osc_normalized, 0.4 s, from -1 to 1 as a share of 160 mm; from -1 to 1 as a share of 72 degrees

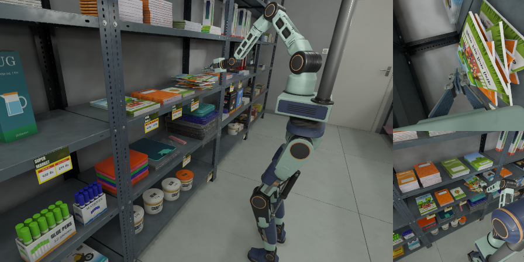R 726 -279 1081, 93 -24 -28, -28 7 -96, 0. Base. Camera -66 1200 1263, 45 -81 -38, -86 -51 5

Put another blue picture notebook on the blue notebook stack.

[0.452, -0.030, -0.223, 0.038, 0.090, -0.102, 1.00, 0.000, 0.000, 0.000]
